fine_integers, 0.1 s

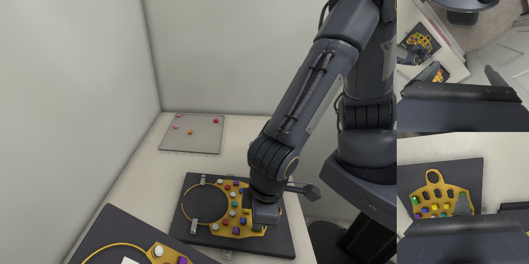R 453 -247 48, -1 0 -100, 76 65 0, 0. L 376 32 467, 0 0 -100, 0 100 0, 110. Base. Camera 722 -117 518, -50 -65 -57, -77 64 -5
45269,-24665,4764,-13030,-28532,48,0,37569,3155,46668,-1,-31401,-8,11000,0,0,0

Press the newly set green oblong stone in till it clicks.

45242,-24649,3907,-13022,-28524,61,0,37569,3165,46673,0,-31407,-7,11000,-2,2,3
